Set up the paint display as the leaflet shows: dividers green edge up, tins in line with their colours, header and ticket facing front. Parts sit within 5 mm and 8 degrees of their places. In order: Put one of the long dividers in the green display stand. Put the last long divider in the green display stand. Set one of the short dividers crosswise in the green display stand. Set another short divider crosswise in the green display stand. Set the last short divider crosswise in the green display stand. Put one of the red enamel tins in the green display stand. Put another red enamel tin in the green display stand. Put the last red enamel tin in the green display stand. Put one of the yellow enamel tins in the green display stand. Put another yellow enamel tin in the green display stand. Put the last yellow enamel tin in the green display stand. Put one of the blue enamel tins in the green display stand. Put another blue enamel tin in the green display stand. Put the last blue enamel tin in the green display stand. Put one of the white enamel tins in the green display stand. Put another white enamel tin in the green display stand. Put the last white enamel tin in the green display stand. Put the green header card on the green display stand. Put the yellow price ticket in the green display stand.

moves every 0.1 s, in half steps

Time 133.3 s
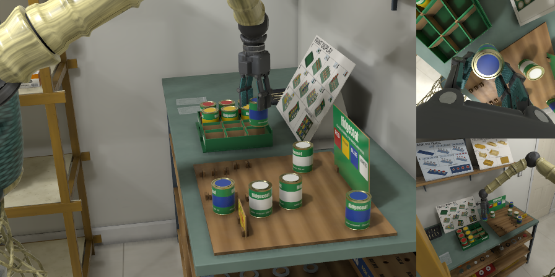C522 R529635664500600500571500429056e498515564

R495498611502490499500e490534587
R494498609501490497500e486536588
R495498606501492497500e485536585
R494500596502492499500e483536577
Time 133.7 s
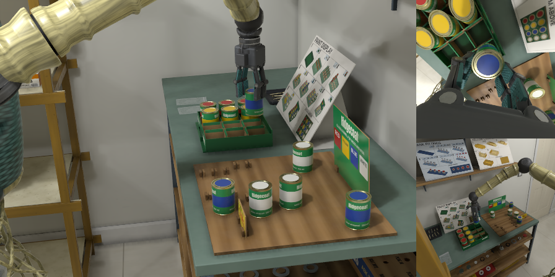C522 R528635688500600499575500434056e495523583

R496504580502492499500e484534565
R498510556e489530547
R500514533501498497500
R500510513
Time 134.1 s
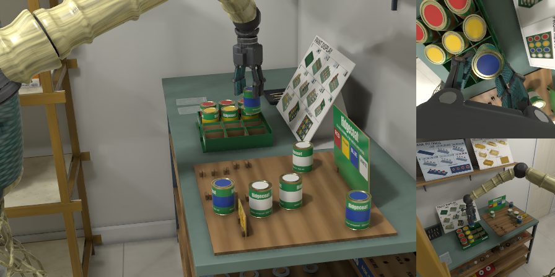C522 R527638699500600500578500437056e492530594

hold
hold
hold
R498498501
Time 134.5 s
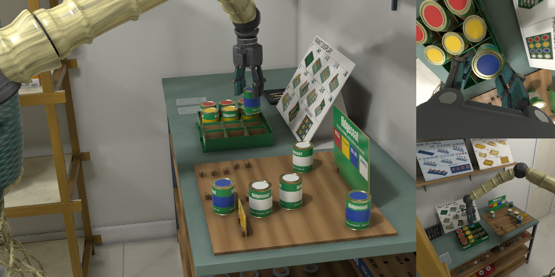C522 R527638698501600500578500437056e492530595

R498506501
R500520500501498502500
R500536500
R500548500
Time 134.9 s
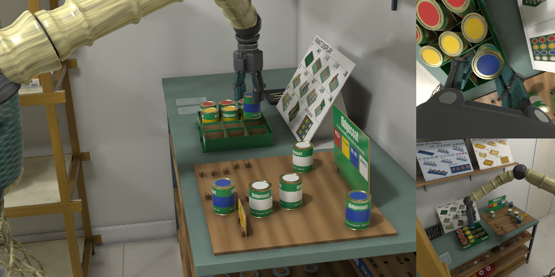C522 R527643699500600500578501438056e493533595

R500554500
R500556500e506536513
R500552500e507536510
R500546500e506532508
